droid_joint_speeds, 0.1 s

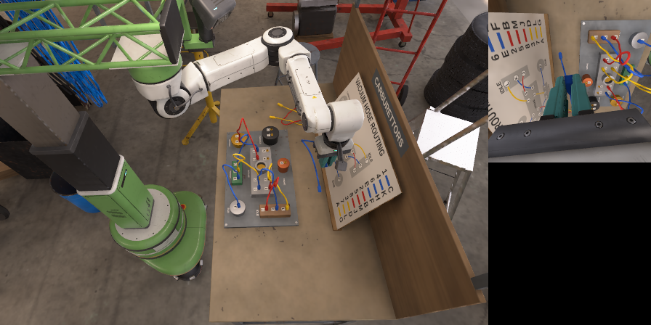R joints -32 93 86 115 85 96 -4, 800 -138 379, -2 7 -100, -98 -18 1, 12. Torso joints 562. Base. Camera 592 -619 1125, -5 55 -84, 100 0 -7

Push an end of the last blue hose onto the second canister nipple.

[0.00, -0.01, 0.01, -0.02, 0.01, 0.00, 0.02, 1.00, 0.000, -0.001, 0.249, 0.00]
